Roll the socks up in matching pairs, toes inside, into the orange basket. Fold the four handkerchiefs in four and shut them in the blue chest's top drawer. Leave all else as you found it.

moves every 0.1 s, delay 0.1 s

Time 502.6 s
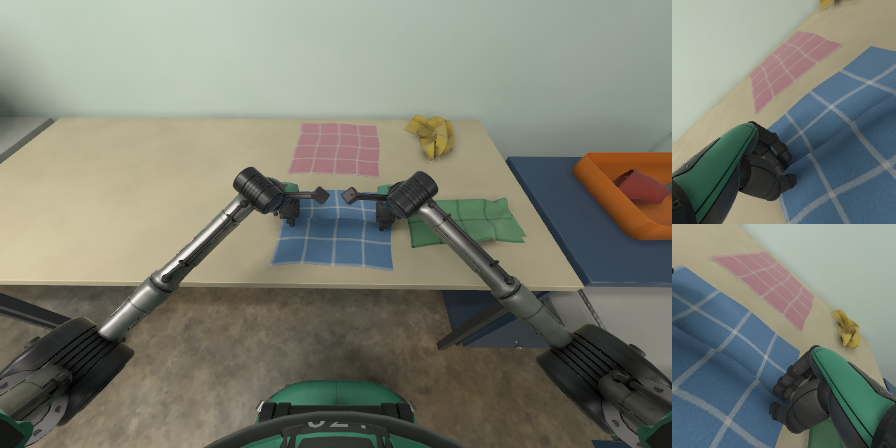C552 R533621349499600501504499600009t515524624i521548625m504549625r487547621l472549609e588591262 L477621351500600500496500400009t514469625i521436625m504453625r488453622l472451610e421590264 E500545

Rt504538486i498483492m501492496 L499507502t501489499
R501508502t506544477i497479488m501489494 Lt501488498i500499500
R501508502t506541478m501489494 Lt501487498
Rt506542477i497478487m500488494 L499508502t502484495i500504499m500503498r500496500l500496500
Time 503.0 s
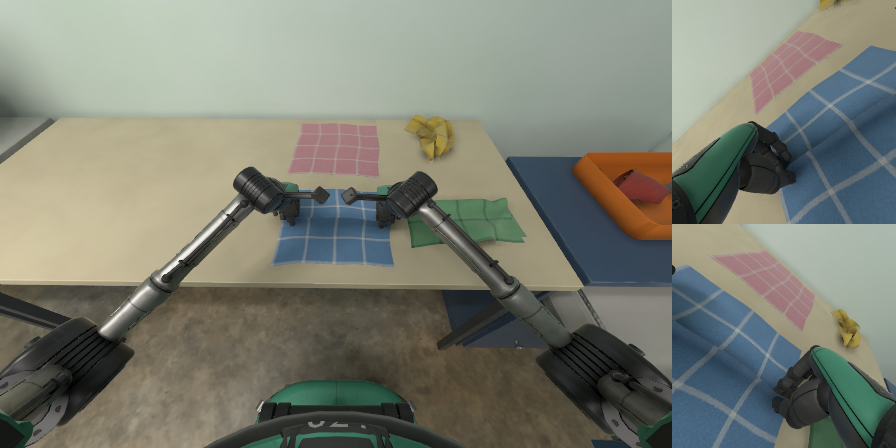C552 R533621349499600500504500600000t515533623i520545624m505548624r487547621l472549609e588591262 L477621351500600500496500400006t514465626i521436625m504453626r488453622l472451610e421590264 E500545

Rt506542477m501487494 Lt504467485i499513496m501508495r500497500
Rt506543477 Lt507454473i499520492m501513492
Rm501487493 Lt506455471i499518492m501514492
Ri497478487 Lt503460474
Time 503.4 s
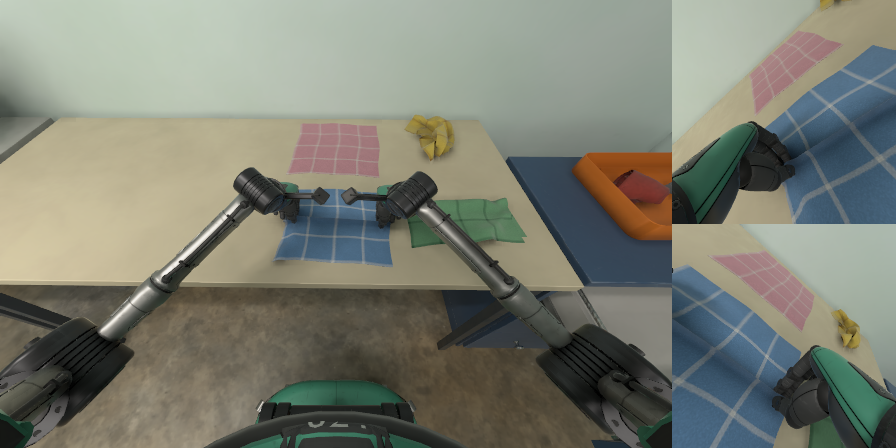C552 R533621349500600500504500600000t515533623i521545624m504547624r487547621l472549609e588591262 L477621351500600500496500400000t518457624i520441624m505452625r488450622l472448610e421590263 E500545

Rt506544476 L499507500
hold
L498507501
L498508501
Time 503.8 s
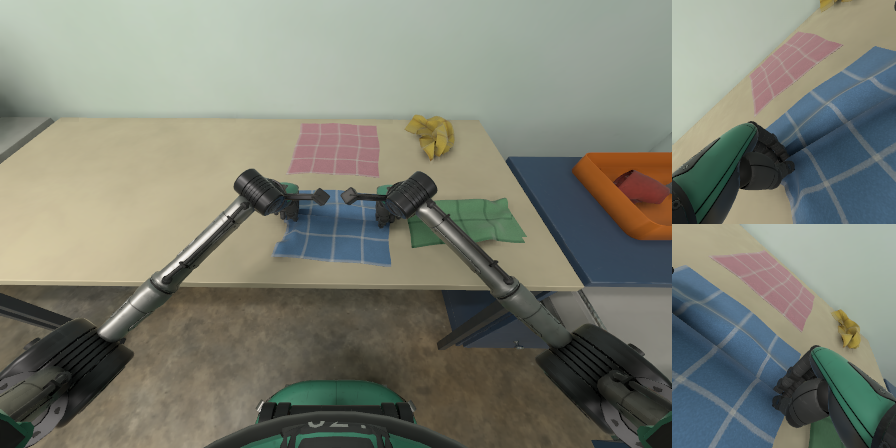C552 R532621349499600500504500600000t515534624i521546624m504547624r487547621l472549609e588591262 L477622351500600501496501400000t520452623i519439623m505455624r488450622l472447610e421590263 E500545

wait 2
R502504501 L498504501
R502500501 L498499501
R501495501 L498495501
R501491500 L499491501t501464475
R501488500m502487493 L499488500m500505497
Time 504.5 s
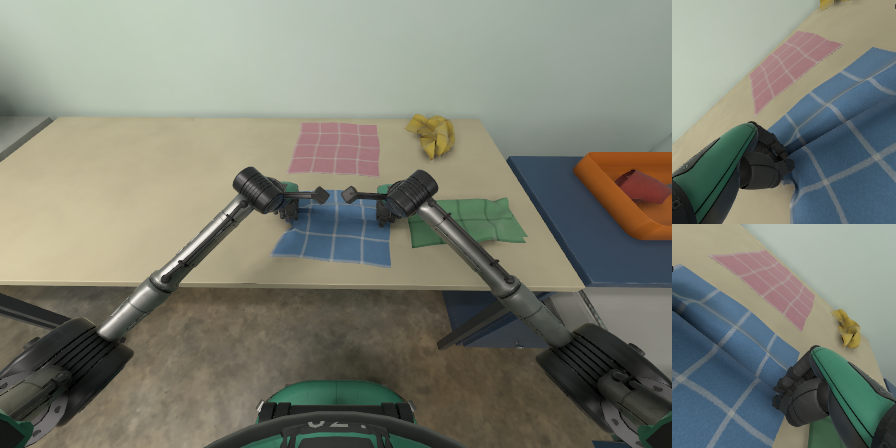C552 R533620348500600500504500600000t515535624i521546624m503547625r487547621l472549609e588591261 L477621350500600500496500400000t521449622i518437624m505460621r488450622l472447610e421590262 E500545

R501488500 L499488500t500468477
R501489500 L498489500
R501490501 L498489501
R501489501 L499489501
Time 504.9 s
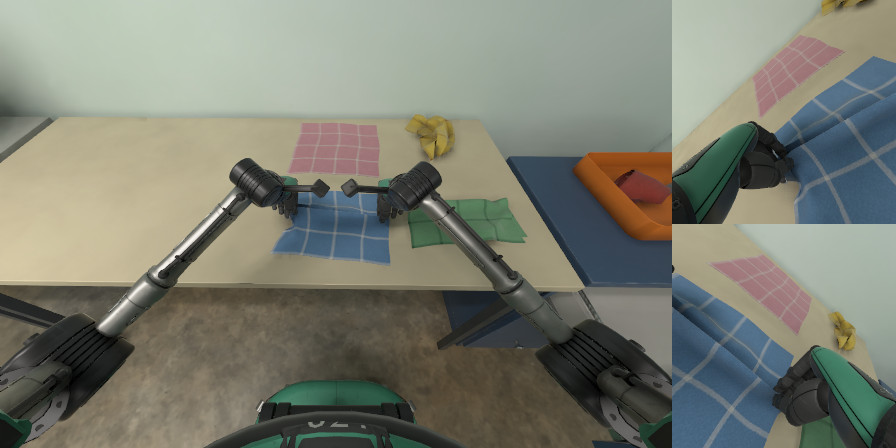C552 R533616348500600500504500600000t515535623i521546624m504547625r487547621l472549609e588590263 L477617351500600500496500400000t521448621i518436624m505463620r488450622l472447610e421589264 E500545

R501489500 L499489500
R501493500 L499493500
hold
hold
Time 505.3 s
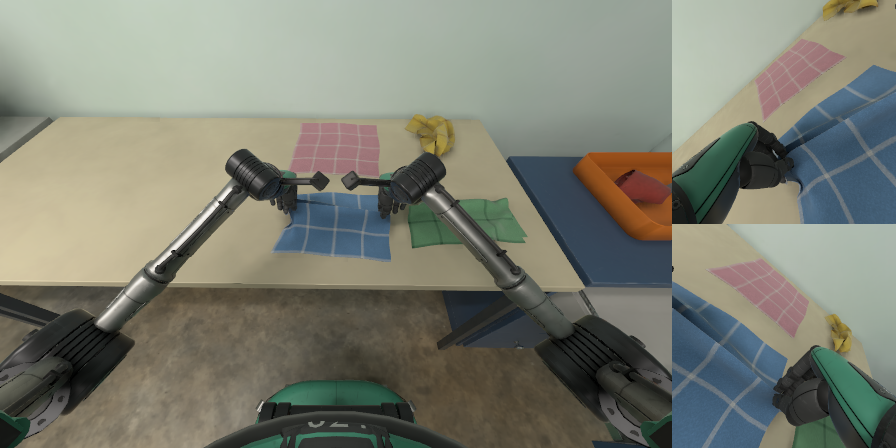C552 R533612348500600500504500600000t515535623i521547624m504547625r487547621l472549609e588590264 L477612351500600500496500400000t521448621i518436624m505463620r488450622l472447610e421588265 E500545

hold
hold
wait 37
R500493500 L498493499
R500487499500499500500 L499487499500499500500
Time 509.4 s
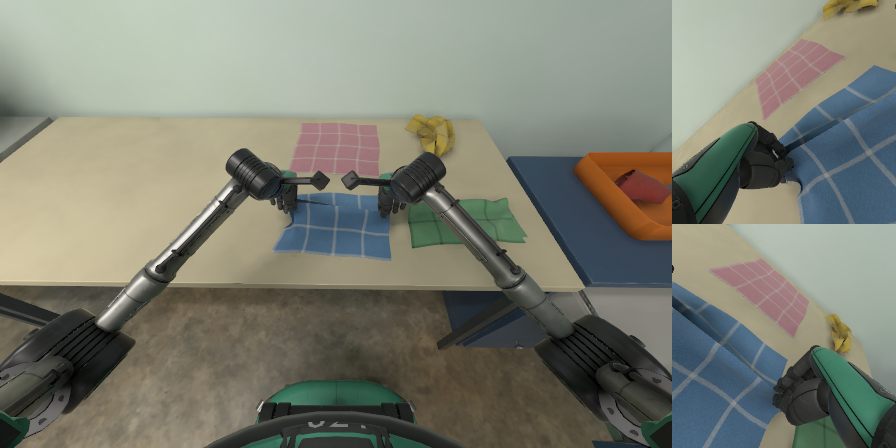C552 R533612348500600500504500600000t515536623i521547624m504547626r487547621l472549609e588590264 L477612351500600500496500400000t521448621i518436624m505463620r488450622l472447610e421588265 E500545

R500483499 L499484499
R500484499500499500500 L499484498500498500500
R500484500500499500500 L499484498
R500485499500498500500 L500484498
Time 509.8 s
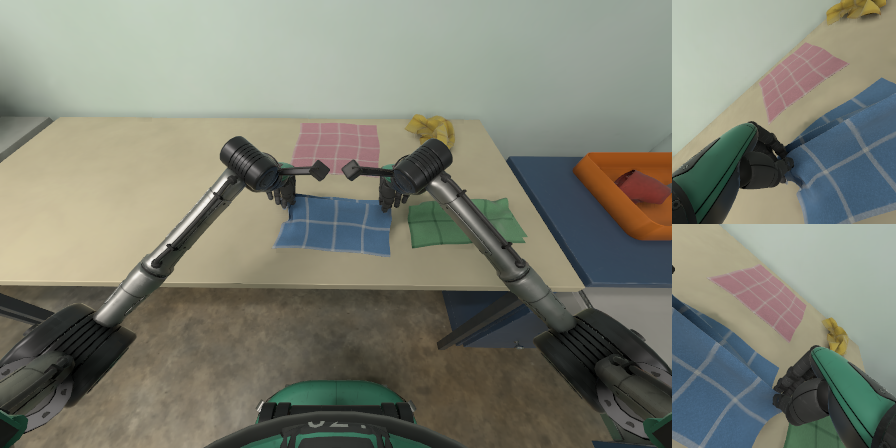C552 R533605348500600500503500600000t515536623i521547624m504547626r487547621l472549609e588589266 L477606350500600500498500400000t521448621i518436624m505463620r488450622l472447610e422588267 E500545

R500484499 L500484498500499501500
R500484499 L500484498
R500484499500499499500 L500484498500499500500
R500485499 L500485498500499500500
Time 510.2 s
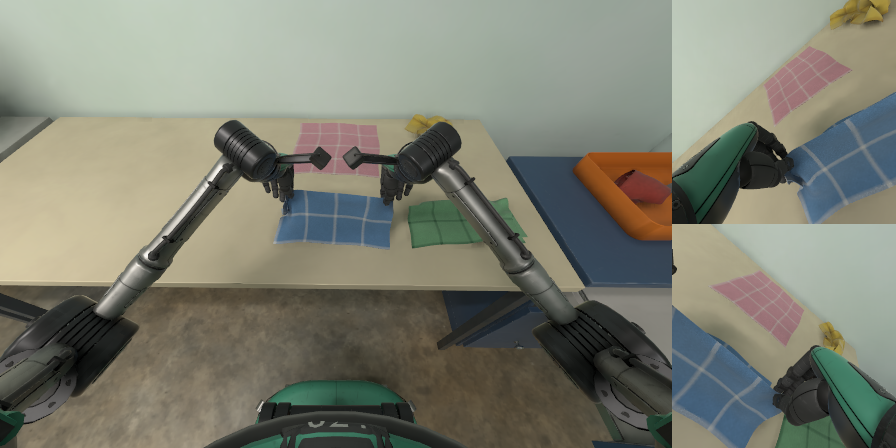C552 R533599348500600500501500600000t515536623i521547624m504547626r487547621l472549609e587587268 L477599349499600500499500400000t521448621i518436624m505463620r488450622l472447610e422586269 E500545

R500486496500499500500 L500486495
R500487492 L500487491
R500487490 L500487489
R500487490 L500488489
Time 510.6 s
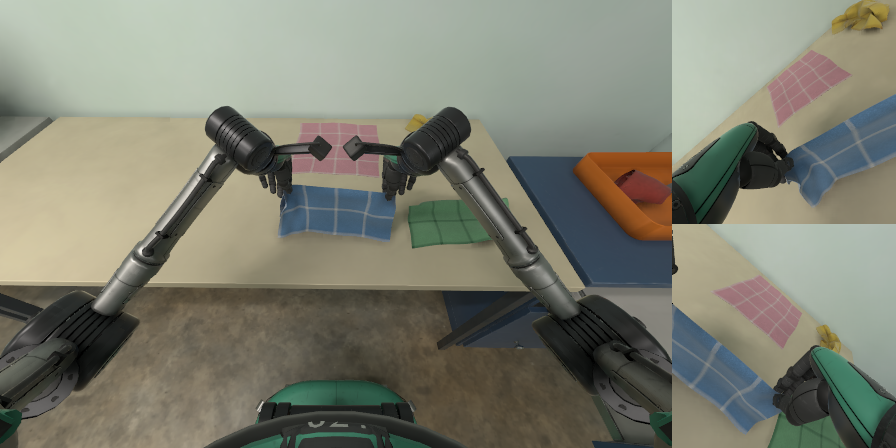C552 R533593345500600500500500600000t515536623i521547624m504547626r487547621l472549609e587586270 L477594346499600500500500400000t521447621i518436624m505463620r488450622l472447610e422585270 E500545

R500488491 L500488489
R500488491 L500488489500500500500
R500488491 L500488490
R500488490 L500488490
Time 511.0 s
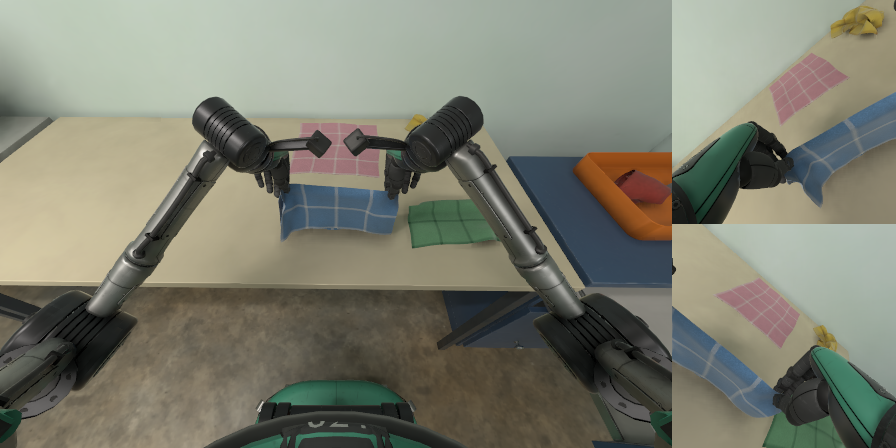C552 R533588341500600500500500600000t515536623i521547624m504547626r487547621l472549609e588586270 L477589342499600500500500400000t521447621i518436624m505463619r488450622l472447610e422585270 E500545

R500488490 L500488489
R500488491 L500488490
L500493494
R500497498 L500497498
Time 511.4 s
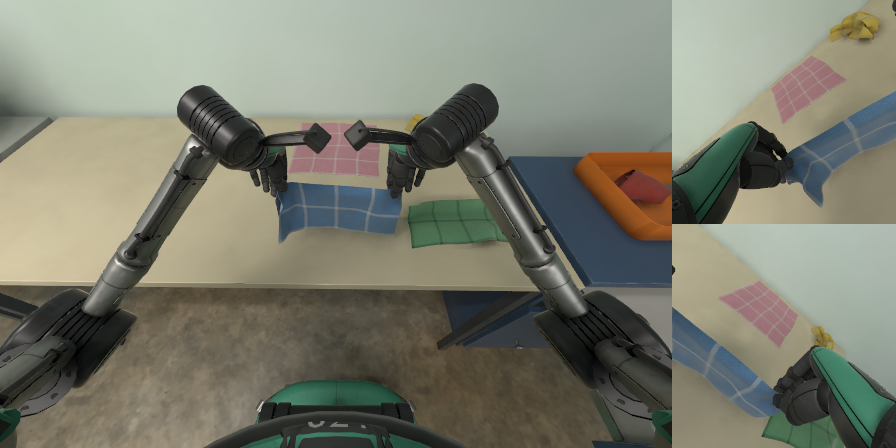C552 R533583338500600500500500600000t515536623i521547624m504547626r487547621l472549609e588585271 L477584338500600500500500400000t521447621i518436624m505463619r488450622l472447610e422585271 E500545

hold
hold
R500500500
hold
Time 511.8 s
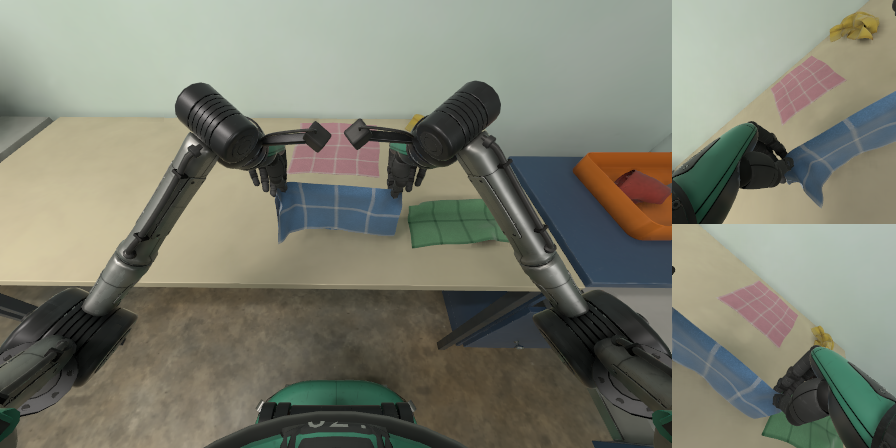C552 R533583337500600500500500600000t515536623i521547624m504547626r487547621l472549609e588585271 L477584337499600500500500400000t521447621i518436624m505463619r488450622l472447610e422585271 E500545

hold
hold
hold
hold
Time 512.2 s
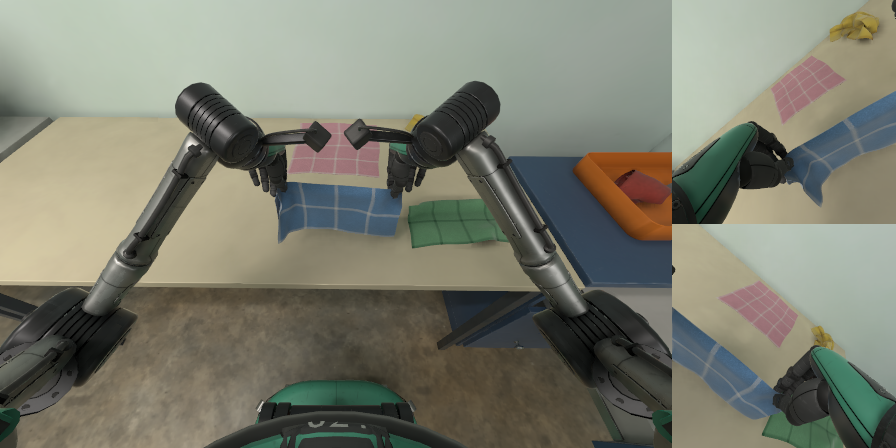C552 R533583337500600500500500600000t515536623i521547624m504547626r487547621l472549609e588585271 L477584338499600500500500400000t521447621i518436624m505463619r488450622l472447610e422585271 E500545

hold
hold
hold
hold
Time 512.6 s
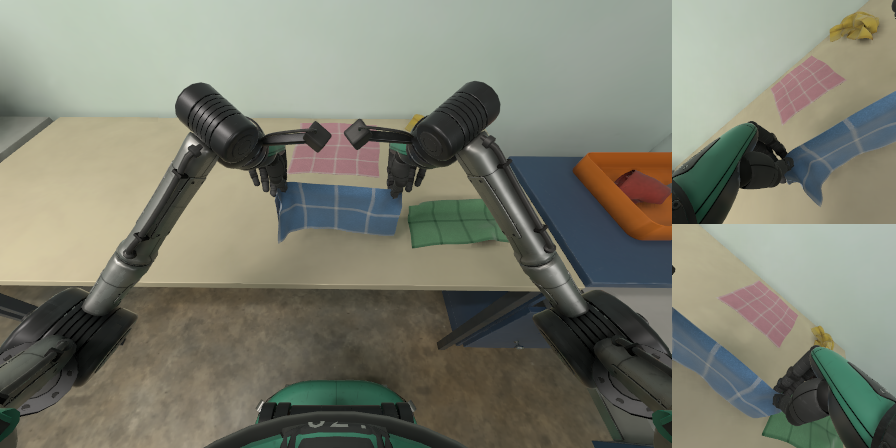C552 R533583337500600500500500600000t515536623i521547624m504547626r487547621l472549609e588585271 L477584338499600500500500400000t521447621i518436624m505463619r488450622l472447610e422585271 E500545

hold
R500503498 L500504497
R500507496 L500507495
R500509494 L500509495
R500509494e506502493 L500508495
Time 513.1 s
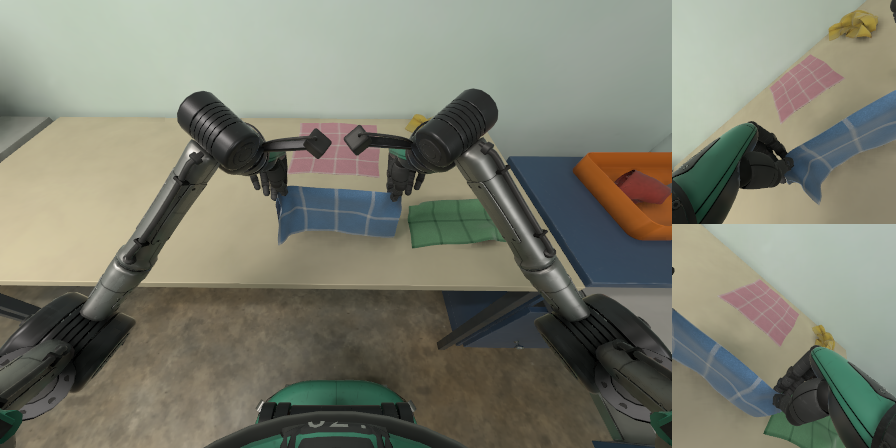C552 R533585336500600500500500600000t515536623i521547624m504547626r487547621l472549609e588586270 L477586336499600500500500400000t521447621i518436624m505463619r488450622l472447610e422585270 E500545

R500509495 L500508495500500499500e494501493
R500509496 L500509496
R500510500499500500500 L500510500499500500500
R500512505498500500500 L500512505498500500500
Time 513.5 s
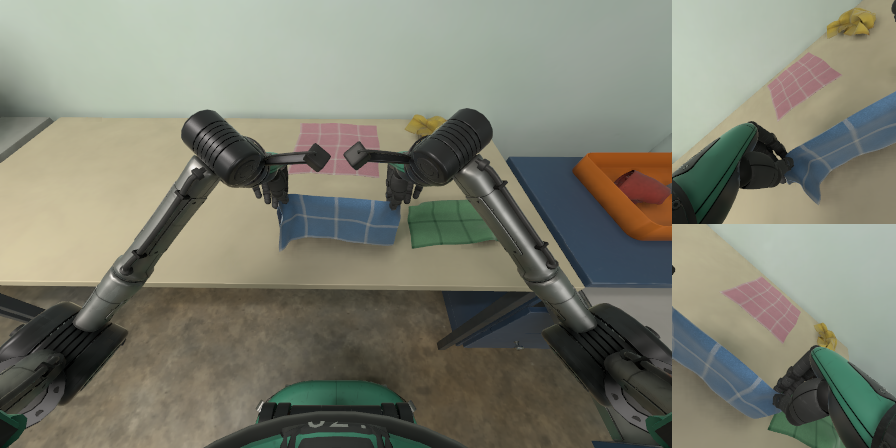C552 R533589335500600500500500600000t515536623i521547624m504547626r487547621l472549609e590587267 L477590335500600500500500400000t521447621i518436624m505463619r488450622l472447610e420586267 E500545

R500513509498500501500 L500513509498500500500
R500513509498500501500 L500513509498500500500
R500512510497500500500 L500512510497500500500
R500511511496500500500 L500511511496500500500
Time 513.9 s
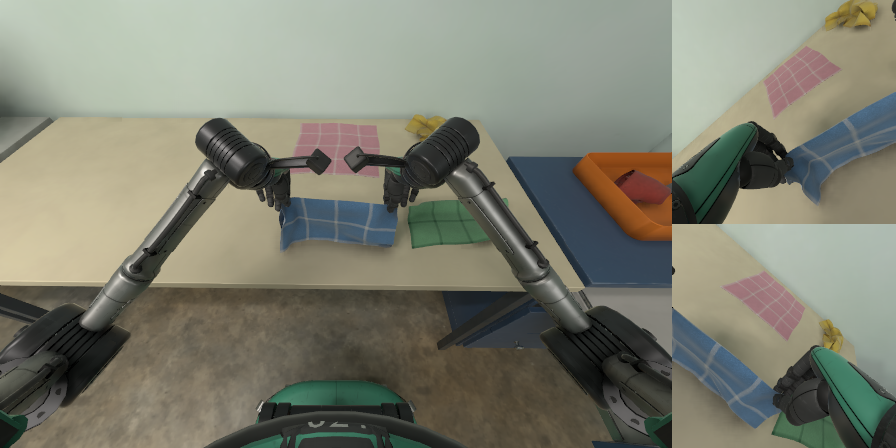C552 R533595338500600496500504600000t515536623i521547624m504548626r487547621l472549609e589587266 L477595338500600496500496400000t521447621i518436624m505463619r488450622l472447610e420587266 E500545

R500510512496500500500 L500511512495500500500
R501511512496500500500 L500511512495500500500
R500511512495500500500 L500510512496500500500
R500511511495500500500 L500510511496500500500
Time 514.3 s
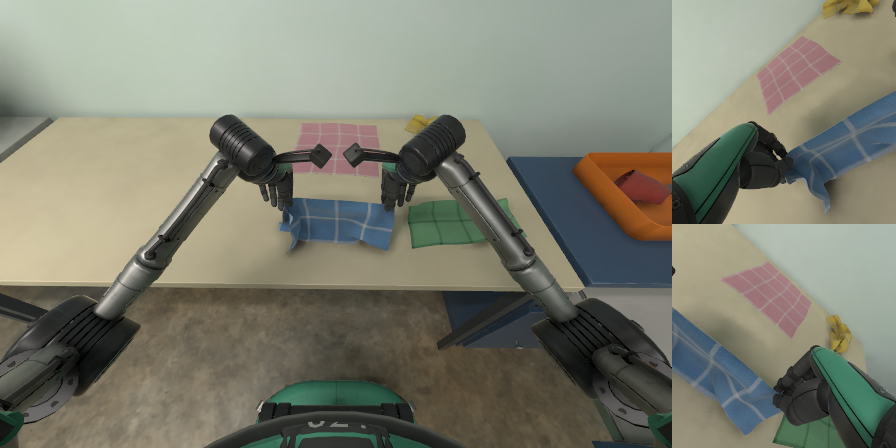C552 R533600343500599490500510599000t515536623i521547625m504548626r487547621l472549609e587587269 L477600343500599489500489401000t521447621i518436624m505463619r488450622l472447610e423586269 E500545

R500510511496500500500 L500510511496500500500
R501510512496500500500 L500511512496500500500
R501511512495500500500 L500511512495500500500
R500511513495500500500 L500510513495500500500
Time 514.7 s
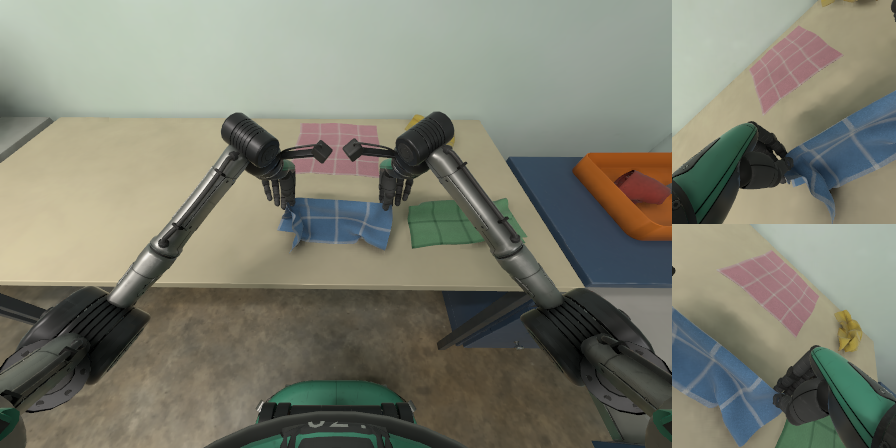C552 R533604348500598482500518598000t515537623i521547625m504547625r487547621l472549609e584586272 L477605348500598482500482402000t521447621i518436624m505463619r488450622l472447610e426586272 E500545

R500510513495500500500 L500510514495500500500
R500510513495500500500 L500510513494500500500
R500510513494500500500 L499510513494499500500
R500510513494500500500 L499510513495500500500
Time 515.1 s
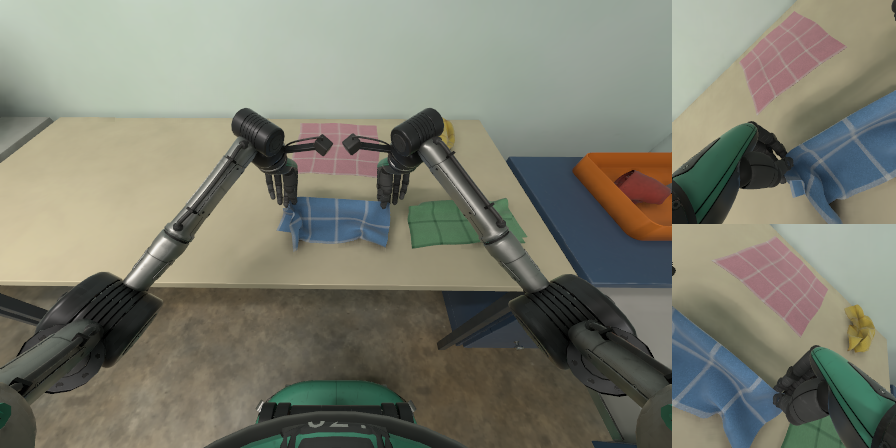C552 R532608352500597475500525597000t515537623i521547625m504547625r487547621l472549609e581584276 L478609352500597474500474403000t521447621i518436624m505463619r488450622l472447610e429584276 E500545

R501510513495500500500 L500510513495500500500
R501510512495500500500 L500510513495500500500
R501509511496500500500 L499508512496500500500
R500506511497500500500 L499506511497500500500
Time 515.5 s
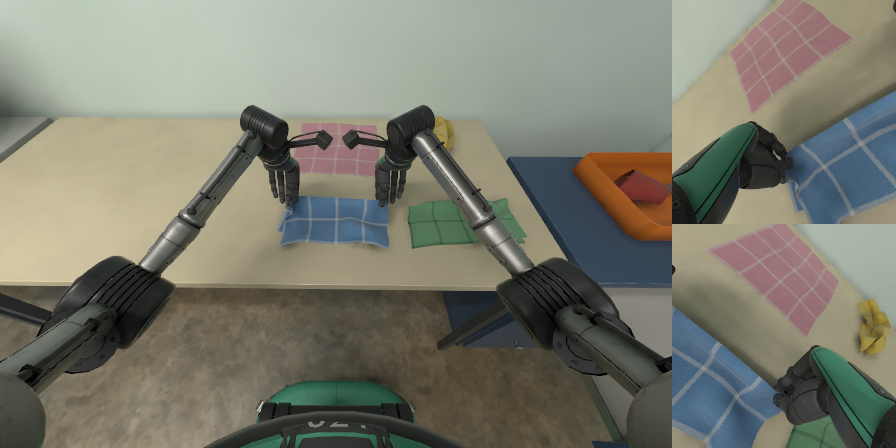C552 R532613358500594466500534594000t515537623i521548625m504547625r487547621l472549609e576581281 L477614358500594465500465406000t521447621i518436624m505463619r488450622l472447610e434581281 E500545

R500505511498501500500 L500505511498499500500
R500505511498500500500 L500506511498499500500
R501506511497500500500 L499506511498500501500
R501506511497500500500 L499505511497500501500
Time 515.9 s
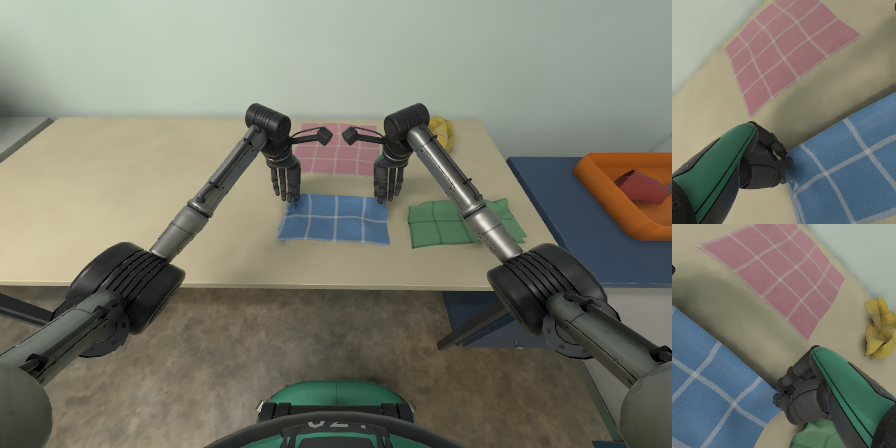C552 R532616363500592462500538592000t515537623i521548625m504547625r487547621l472549609e573578285 L477616363501592462500462408000t521447621i518436624m505463619r488450622l472447610e437578284 E500545

R501506511498500500500 L500505511497500500500
R501505510498500500500 L500505510498500500500
L499503506499500500500
R500500502
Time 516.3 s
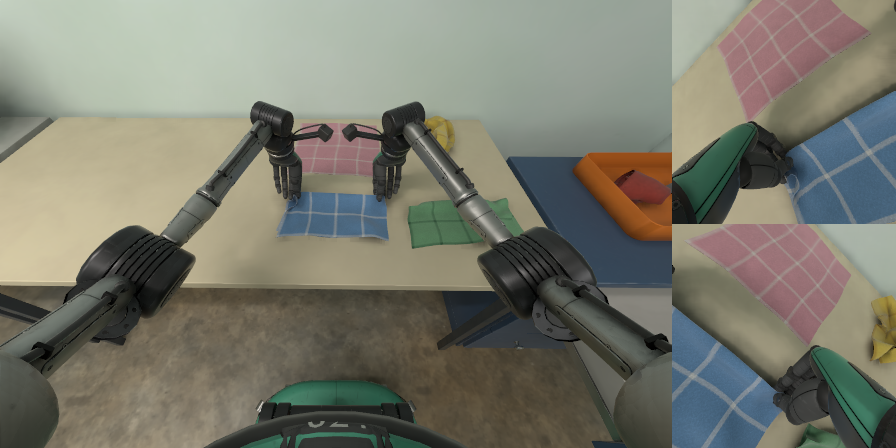C552 R532618367500591458500542591000t516537623i521548625m504547625r487547621l472549609e568574288 L478618367500591458500458409000t521446621i518436624m505464619r488450622l472447610e442574288 E500545

hold
hold
Rt505539478 L500500501m500501500
R501499501t504530486i498485492m501495495r500505501l499504501 L500499502t498481487i502517494m500494502r500496500l500497500
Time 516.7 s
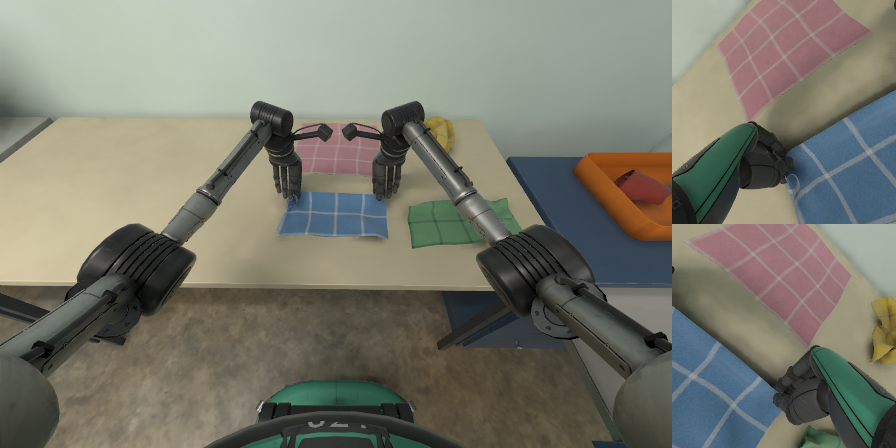C552 R532618367500591458500542591000t516538623i521548625m504547625r487547621l472549609e568573289 L477618367500591458500458409000t521446621i518436624m505464619r488450622l472447610e442573289 E500545

R501499502t501507497i500505500m500509499r500508500l499510501 L499498502t495506500i503507499m499483505r500492500l500491500
R501498502t500491501i499510499m500515500r500519501l500516500 L499498502t494524504i503499501m499473506r500488500l500488500
R500498502t499487502i499516500m500515500r500514500 L499498502t492527504i501498501m499478504r500491499l500488500
R500498502t499486502i499515499m500514500r500510500l501506499 L500498502t494524503m499482502r500491500
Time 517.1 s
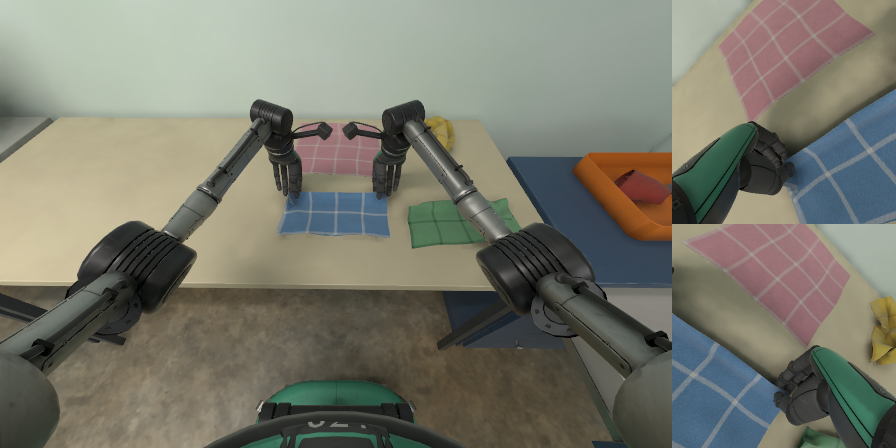C552 R533618368500591458500542591006t516536623i521556625m504558625r487561622l472562610e568573289 L477618368500591457500457409006t518460623i521437625m504442625r488440622l472437610e442572289 E500545

R500498502t500494501i500508501m500506500l501505500 L500498502t498509500m500493500
R500498502t500499500 L500498502t500501500m500498500
R500498502m500499500l500503500 L500498502t501497500m500502500
R500499502i500499500m500499500 L500499502
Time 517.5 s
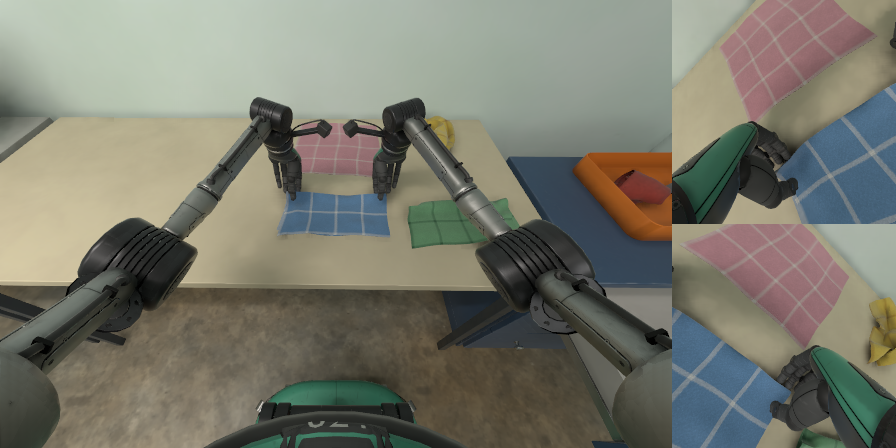C552 R533617369500591458500542591026t515527624i521567626m504567625r487567622l473568610e567572290 L477617369500591458500458409026t515474624i521434626m504432625r488434622l472432610e443572290 E500545

R500499502 L499499502t500499500
R500498502t500497500i500502500m500503500r500503500l500503500 L498498502t500502500i500497500m500497500r500497500l501497500
R501496502t500496500i500503500m500504500r500504500l500504500 L493496502t500504500i500496500m500496500r500496500l501495500
R502494501 L488495503
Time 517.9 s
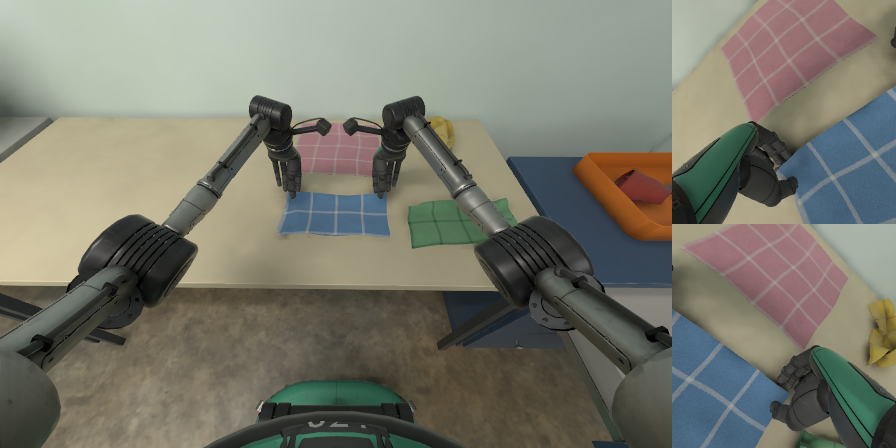C552 R533616370500591458500542591028t515525624i521568626m504568625r487569622l472571609e567571291 L476617370500591458500458409027t515474624i521432626m504432625r488432622l472430610e443571290 E500545

R503492502 L486494503r500498500
R502491502t500498500i500503500m500502500r501502500l500502500 L487492502501500500500t500502500i500498500m500498500r500498500l500499500
R501488501505500500500t500493500i500508500m500507500r501507500l500507500 L491488500505500500500t500507500i500493500m500493500r500493500l500493500
R500484498510500500500 L497483498509500500500r500493500
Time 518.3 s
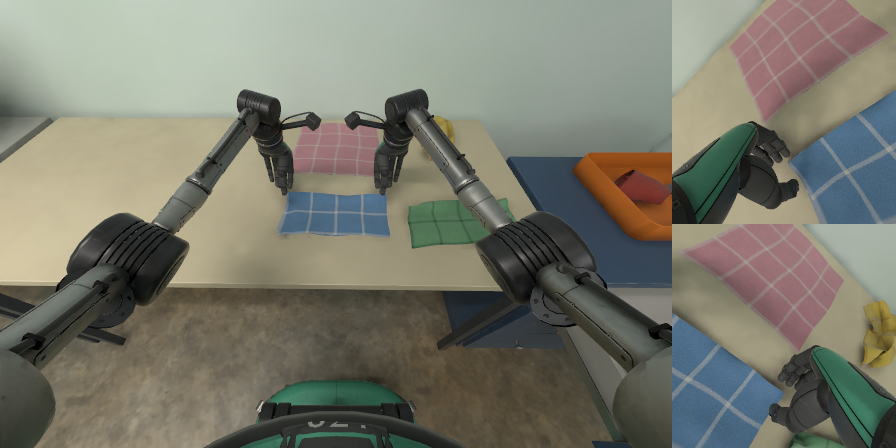C552 R534613371500591459500541591034t515522624i521571626m504572625r488572622l472574609e567570291 L471614371500591459500459409033t515477624i521429626m504429625r487428622l473426610e441570291 E500545

R500481497512500500500r500504500 L500481496511500500500
R500480496511501500500 L501480496512500500500
R500481497511501500500 L500481497512500500500
R500483497511500500500 L500482498511500500500
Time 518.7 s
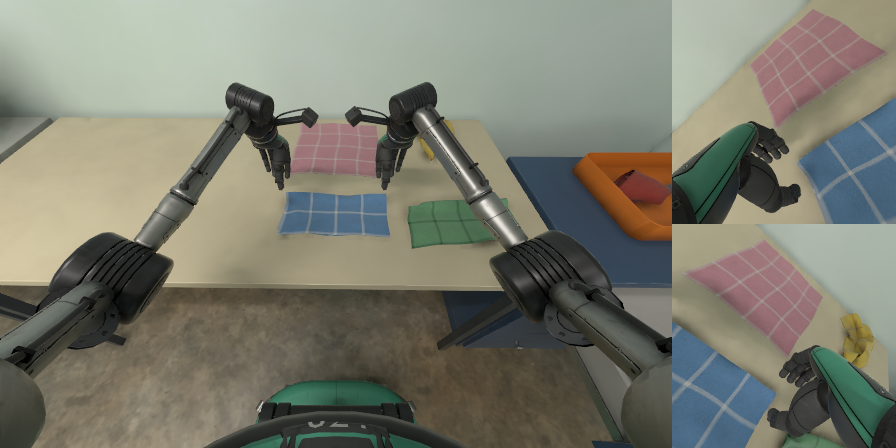C552 R534605371500597475500525597046t515516624i521578626m504577625r488577622l472580609e573574287 L471606371500597475500475403045t515483624i521423626m504423625r487422622l473420610e434574286 E500545

R500489499507500500500 L500489498507500500500
R500496499
L500500500
hold
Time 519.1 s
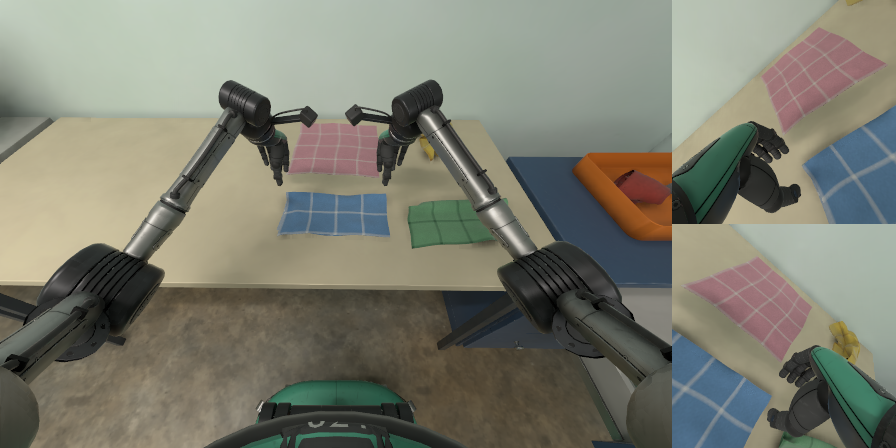C552 R534602370500599483501517599046t515516624i521578626m504577625r488577622l472580609e576577285 L470603370500599484500484401045t515483624i521423626m504423625r487422622l473420610e431577284 E500545

hold
hold
B500497500
B501487500
B501472500
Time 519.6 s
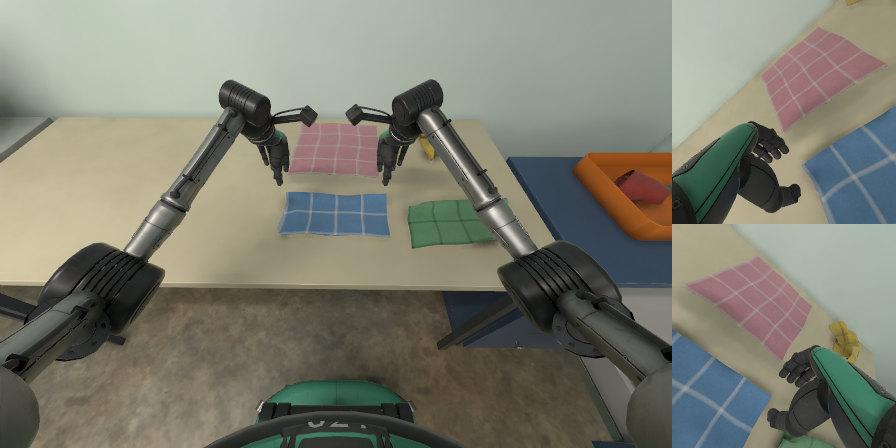C552 R534602370500599483501517599046t515516624i521578626m504577625r488577622l472580609e576577285 L471603370500599483500483401045t515483624i521423626m504423625r487422622l473420610e432577284 E500545

B502458499
B502449499
B503446499
B503447499
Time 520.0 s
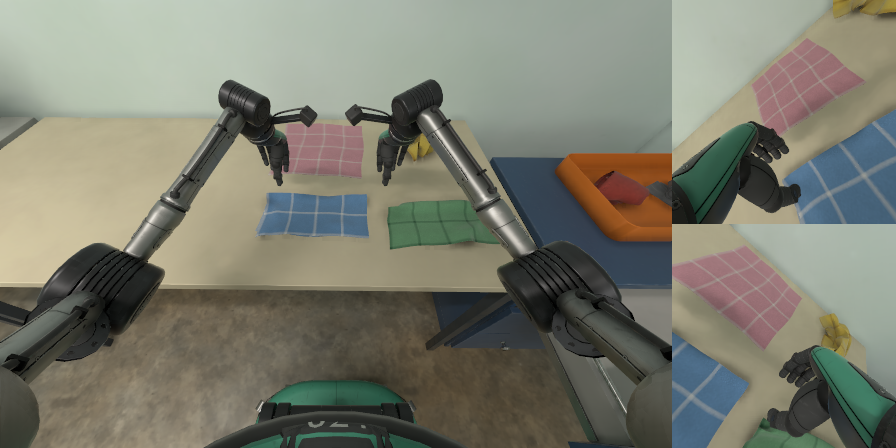C552 R534602370500599483501517599046t515516624i521578626m504577625r488577622l472580609e579577285 L471603370500599483500483401045t515483624i521423626m504423625r487422622l473420610e435577284 E500545

B503452500
L498500500 B502461500
B501475499
B500489499
